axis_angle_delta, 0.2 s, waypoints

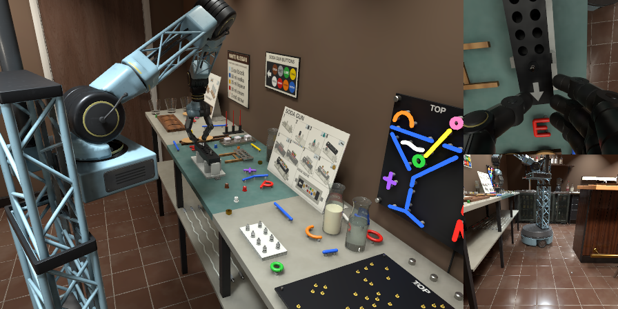R 675 370 1026, 0 0 -100, -87 49 0, 22, tips 0 -23 178, 30 24 181, 0 22 180, -30 25 181. Base. Camera -242 -886 1554, 62 69 -37, 74 -67 0

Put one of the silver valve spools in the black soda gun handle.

position: 0.0 0.0 -0.1; rotation: 0.38 0.90 0.21 0.4; gripper: 15.2; thumb: 0.0 -6.7 0.0; index: 0.0 9.1 -1.6; middle: 0.0 6.8 -0.2; ring: 0.0 9.6 -2.1
base: -0.1 0.0 0.0
